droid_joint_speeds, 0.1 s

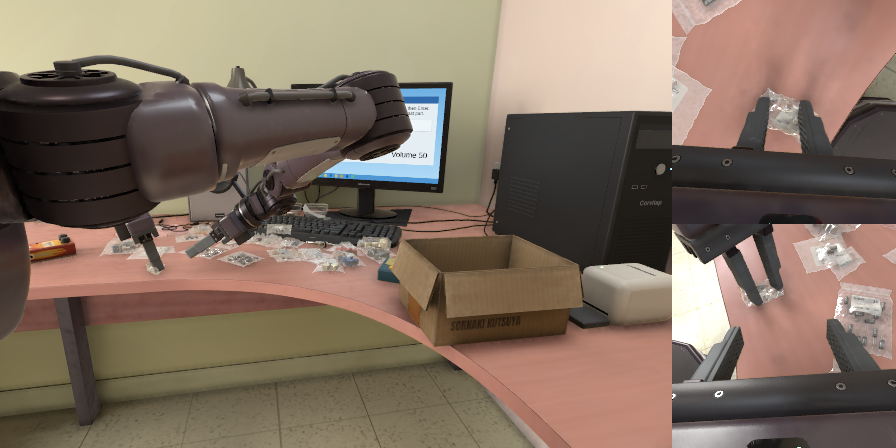R joints 104 58 -125 90 -18 41 -114, 574 -173 55, 18 81 -56, 98 -21 1, 80. L joints 99 3 -107 67 -64 13 -84, 571 -72 16, 12 -21 -97, -88 -47 0, 27. Torso joints 539. Camera -236 -384 321, 96 -10 -26, -10 -99 1

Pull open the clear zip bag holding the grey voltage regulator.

[0.09, -0.08, -0.10, -0.08, -0.13, 0.22, -0.14, 0.27, -0.05, 0.02, 0.12, 0.06, -0.11, -0.28, 0.69, 0.75, 0.000]
